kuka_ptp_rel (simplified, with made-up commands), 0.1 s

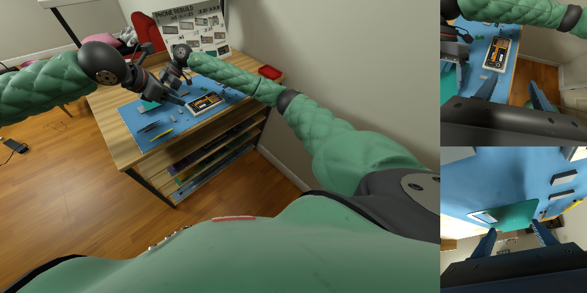R joints 63 24 -63 92 -74 75 -56, 751 120 63, -33 70 -64, -91 -42 1, 74. L joints 77 51 -72 137 75 -61 22, 581 31 175, 28 -61 -74, -91 -41 0, 64. Torso joints 579. Base. Camera 132 -15 505, 53 -13 -83, -24 -97 0

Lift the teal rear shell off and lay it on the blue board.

R: PTP_REL {A1 0.33, A2 -1.44, A3 -0.31, A4 -1.25, A5 -0.37, A6 -0.26, A7 0.12}
R: GRIP(70.7)
L: PTP_REL {A1 0.01, A2 -0.05, A3 0.00, A4 0.00, A5 -0.03, A6 -0.04, A7 0.04}
L: GRIP(60.2)
